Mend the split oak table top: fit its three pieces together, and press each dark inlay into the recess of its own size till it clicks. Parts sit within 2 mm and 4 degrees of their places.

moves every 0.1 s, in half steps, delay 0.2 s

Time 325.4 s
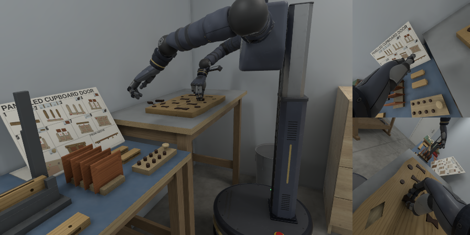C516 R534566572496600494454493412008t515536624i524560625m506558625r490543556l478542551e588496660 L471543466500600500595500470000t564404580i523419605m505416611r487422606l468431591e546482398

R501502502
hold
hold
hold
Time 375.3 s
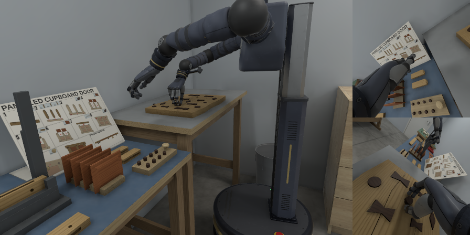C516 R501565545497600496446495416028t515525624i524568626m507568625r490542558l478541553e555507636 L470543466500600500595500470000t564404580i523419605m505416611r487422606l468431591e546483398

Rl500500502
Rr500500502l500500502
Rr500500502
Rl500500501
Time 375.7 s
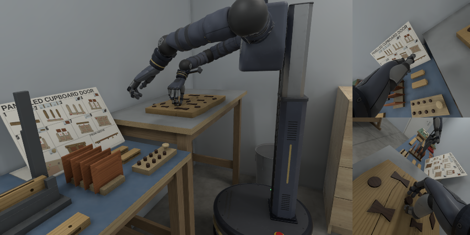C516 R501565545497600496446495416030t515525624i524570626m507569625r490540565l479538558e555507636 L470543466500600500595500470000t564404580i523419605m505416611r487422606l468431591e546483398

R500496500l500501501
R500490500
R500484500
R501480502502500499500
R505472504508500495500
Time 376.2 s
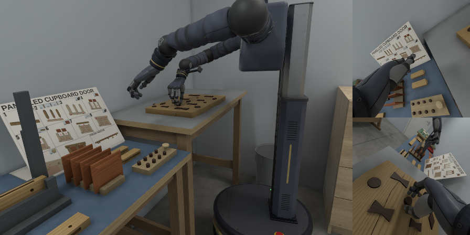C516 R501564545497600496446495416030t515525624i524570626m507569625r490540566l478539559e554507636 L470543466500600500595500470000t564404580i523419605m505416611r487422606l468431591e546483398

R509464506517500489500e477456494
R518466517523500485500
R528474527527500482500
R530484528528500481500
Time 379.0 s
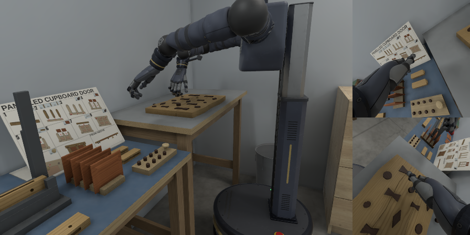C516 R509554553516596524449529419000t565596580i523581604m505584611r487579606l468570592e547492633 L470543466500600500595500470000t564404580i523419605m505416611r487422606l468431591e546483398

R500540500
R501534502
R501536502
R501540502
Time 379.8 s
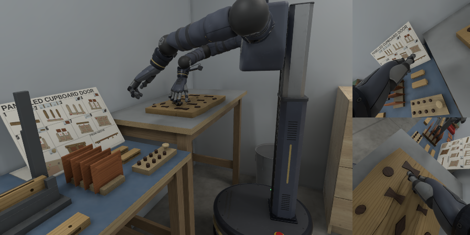C516 R508567553513597522448526419000t565596580i523581604m505579607r487579606l468569591e548500632 L471543466500600500595500470000t564404580i523419605m505416611r487422606l468431591e546482398

Rm500509507e495512489
Rm500510508
Rm500512509
R508534512m500513509
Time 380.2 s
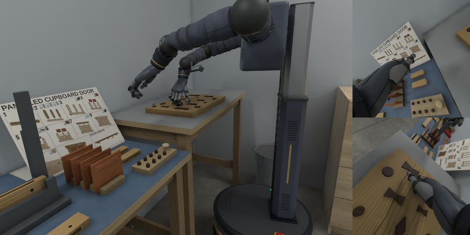C516 R508568552510597520447522418000t565596580i523581604m505578606r487579606l468569591e549501633 L471543466500600500595500470000t564404580i523419605m505416611r487422606l468431591e546482398

R508522512503500491500
R508504512495500496500m500514508
R507480510486500504500m500513507
R504460507479500511500m500511505
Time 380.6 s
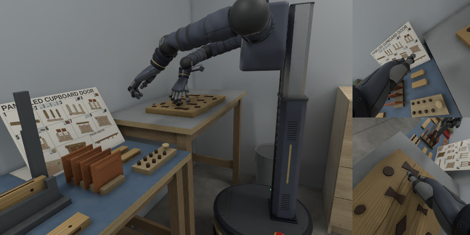C516 R509567553509598517447519417000t565596580i523581604m505582610r487579606l468569591e551501635 L471543466500600500595500470000t564404580i523419605m505416611r487422606l468431591e546482398

R504456502479500511500m500500499
R504466502484500508500m500494497
R501482502m500493496
R498494501498500501500m500495497
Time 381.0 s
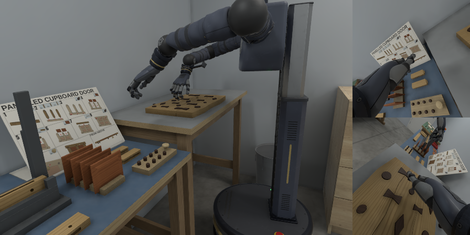C516 R509560554501600502446502416000t565596580i523581604m505591615r487579606l468569591e558501642 L471543466500600500595500470000t564404580i523419605m505416611r487422606l468431591e546483398

Rm500497498
hold
hold
hold
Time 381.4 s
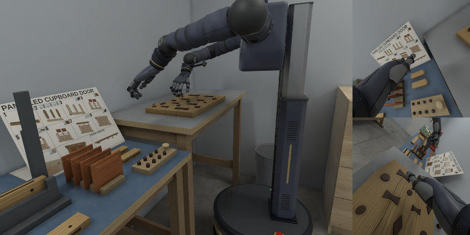C516 R509558554500600500446500416000t565596580i523581604m505584611r487579606l468569591e560501644 L470543466500600500595500470000t564404580i523419605m505416611r487422606l468431591e546482398

Rt502498502i500500503
Rt511479514i500505512m500503503r500495499l500499500
Rt506447533i500515519m501507507r501480491l501493497
Rt478421541i500518516m501513511r502467476l506478487
Rt443415528i500514507m501518510r503470466l509474477
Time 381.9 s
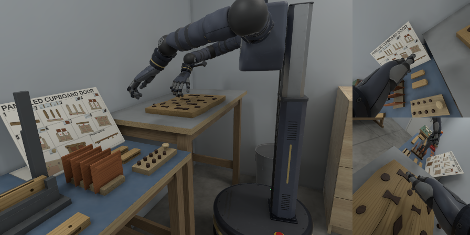C516 R509558554500600500446500416000t569590584i523583610m505585612r487577605l468568591e560501644 L470543466500600500595500470000t564404580i523419605m505416611r487422606l468431591e546482398

Rt447446512i500505501r502483472l512483477
Rt468471498i500504499l507493483
Rt488489497r501499494l502498493
Rl500499498
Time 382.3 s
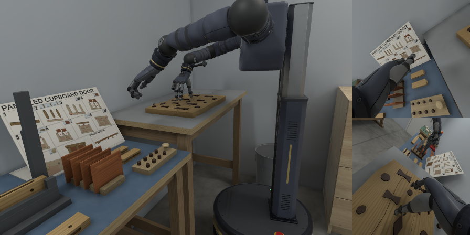C516 R509558554500600500446500416090t527498626i524603625m506605625r489541572l477542569e560501644 L471543466500600500595500470000t564404580i523419605m505416611r487422606l468431591e546482398

Rr500500499l501500498
R495500503t499511501i500492501m500491500
R483500511i500488501m500487500
R472502519498500501500t500513500i500487500m500487500l500500499e498492501
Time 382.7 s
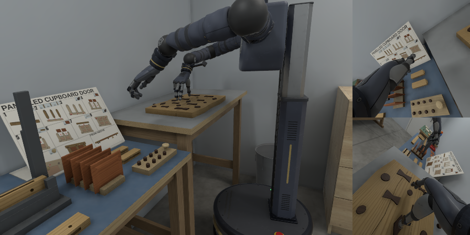C516 R509558554500600500446500416096t515487623i524606624m506606625r490540566l478539561e560501644 L471543466500600500595500470000t564404580i523419605m505416611r487422606l468431591e546482398

R460502526t500512500i500489500m500488500e499492503
R453502531498500501500t500513500i500488500m500488500e497494499
R453502531498500501500t500513500i500488500m500488500e496496498
R453502531498500501500t500512500i500489500m500488500e495498496
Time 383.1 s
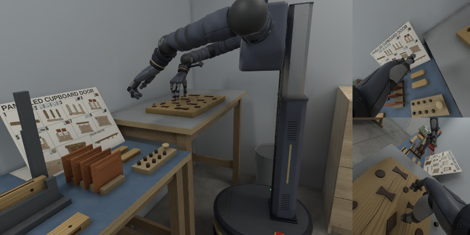C516 R503559558500600499446499416071t515503624i524590625m506590625r490540566l479539560e560500644 L471543466500600500595500470000t564404580i523419605m505416611r487422606l468431591e546482398

R453502531498500501500t501504500i500498500m500498500
R453502531498500501500t502521496i499490498m500490497r500500498l500500498
R453504531498500501500t500502500i500495500m500496500r500500501l500499500
R453504531t499500501r500500501l500500501
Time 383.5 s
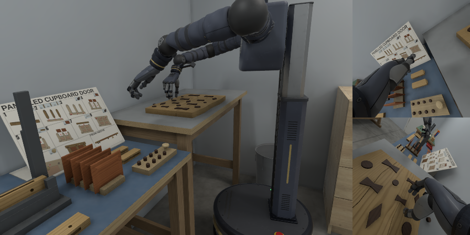C516 R493559565499600498447498416045t515517624i523577626m506577625r490540566l479539559e559499643 L470543466500600500595500470000t564404580i523419605m505416611r487422606l468431591e546482398

R451502532499500503500t501513497i500492499m500493499r500500499l501500500
R451502532498500504500t500498500i500501500m500500501r500501500l501500500
R453502531r500500501
R453502531t499490502r500500501
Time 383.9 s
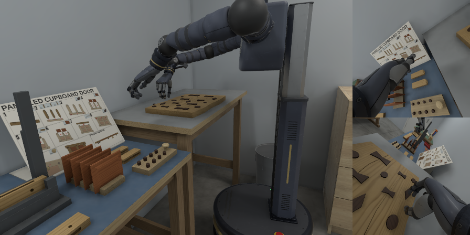C516 R482560571498600497447496415029t515526624i523570625m506571624r490540566l479539559e557501641 L470543466500600500595500470000t564404580i523419605m505416611r487422606l468431591e546482398

R453502531498500501500
R454506528e477502477
R454510528
R463514524499502503500
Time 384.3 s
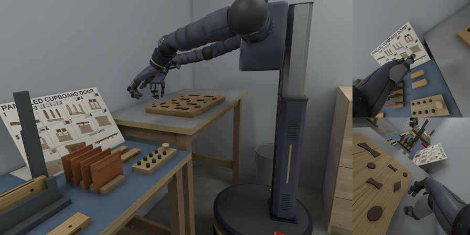C516 R472560578497600495447494415036t515521624i523573625m506572626r490540566l479539559e554503637 L471543466500600500595500470000t564404580i523419605m505416611r487422606l468431591e546482398

R483520514
R496516505
R500506500500500500500
hold
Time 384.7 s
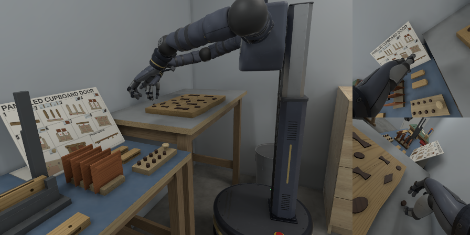C516 R464564583496600494446493416037t515521624i523573625m506572626r490540566l479539559e550505632 L470543466500600500595500470000t564404580i523419605m505416611r487422606l468431591e546482398

R500500500
hold
R501510502t500506500i500496500m500494500
R501526502
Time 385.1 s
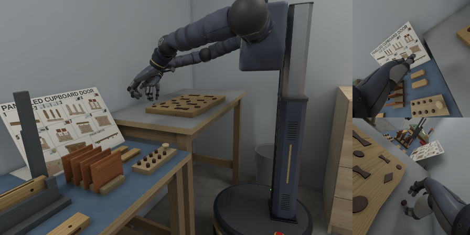C516 R464564583496600494446493416037t515521624i523573625m506572626r490540566l479539559e550505632 L470543466500600500595500470000t564404580i523419605m505416611r487422606l468431591e546482398

R500534500t500506500i500495500m500494500
R499530498t500501500i500498500m500499500
R501522497t501512497i500495499m500494498r500500499l500500499
R500510500t500501500i500498500m501500500r500500499l500500501
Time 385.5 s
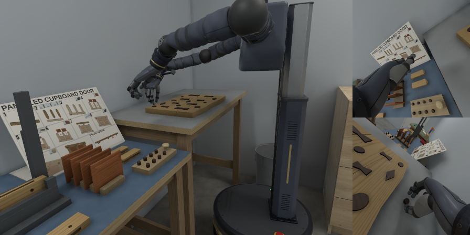C516 R464569583497600494446493416026t515527625i523569625m506567626r490540566l479539559e550508631 L471543466500600500595500470000t564404580i523419605m505416611r487422606l468431591e546482398

Rt501509498i500496499m500495498r500500499l500500499
Rt499495501i500500501m500502500r500500501l500500501
hold
Rm500503501
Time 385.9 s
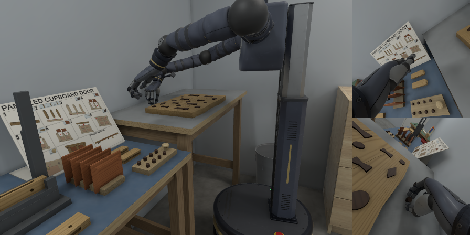C516 R464572583496600494446493416017t515532624i523565625m506564625r490540565l479539559e550509630 L471543466500600500595500470000t564404580i523419605m505416611r487422606l468431591e546482398

hold
Rt500505500i500494499m500496500
hold
Ri500494500m500495500
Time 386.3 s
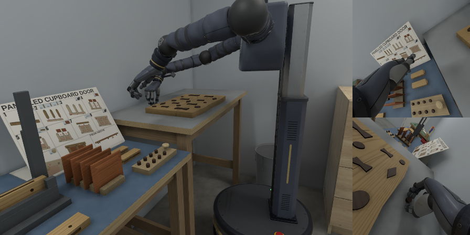C516 R464572583496600494446493416022t515528624i523565626m506565625r490540566l479539560e550509630 L470543466500600500595500470000t564404580i523419605m505416611r487422606l468431591e546482398

Rt500504500m500496500
Rt500502500i500500499m501500500
Rt501507498i499498499m500499499r500500498l500501498
Rt501511496i499496498m500496498r500500497l501500497
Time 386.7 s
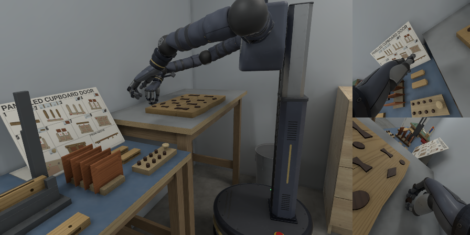C516 R464572583496600494446493416012t515532625i524560626m506560625r490540566l479539560e550509630 L470543466500600500595500470000t564404580i523419605m505416611r487422606l468431591e546482398

Rt501512496i499494498m499495498r500500497l501500497
Ri499493498m500494498r500500497l501500497
Rr500500497
Rr500500497l500500498
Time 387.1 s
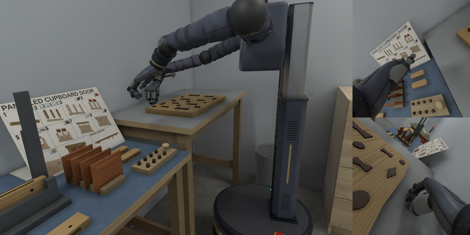C516 R464572583496600494446493416010t515535624i523560625m506561625r490540563l479539557e550509630 L470543466500600500595500470000t564404580i523419605m505416611r487422606l468431591e546482398

Rr500500497l500500498
hold
R502488499r500501497l500501498
R502466499
R517450503e510470529
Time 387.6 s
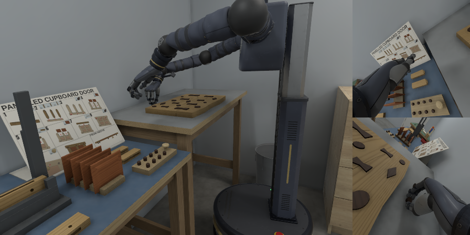C516 R464572583496600494446493416010t515535624i523560625m507560625r490540559l479539554e550509630 L470543466500600500595500470000t564404580i523419605m505416611r487422606l468431591e546482398

R544446509t502511497r499501499l500501499
R572458515
R591478519
R601494520r500501499l500501499
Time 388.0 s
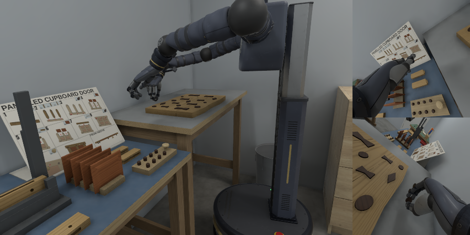C516 R468563584496600495446493416010t515534624i523560625m507560625r490541557l479541552e553504636 L470543466500600500595500470000t564404580i523419605m505416611r487422606l468431591e546482398

R603500519e579488558
R602500517e580482553
R600498518e580482546
R601500520
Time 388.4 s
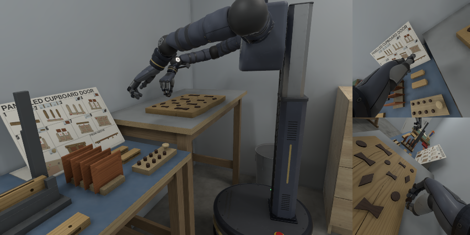C516 R490560588496600495446493416010t515534624i524560625m507560625r490542556l478542551e570501651 L471543466500600500595500470000t564404580i523419605m505416611r487422606l468431591e546482398

R601502520
R601502520
R603502519
R585504516
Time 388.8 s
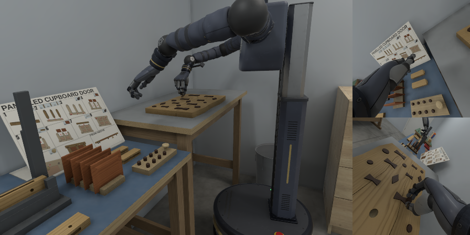C516 R512560592496600495446493416010t515534624i524560625m507560625r490542556l478542551e589498660 L471543466500600500595500470000t564404580i523419605m505416611r487422606l468431591e546482398

R557510510
R528510506
R508506502
hold
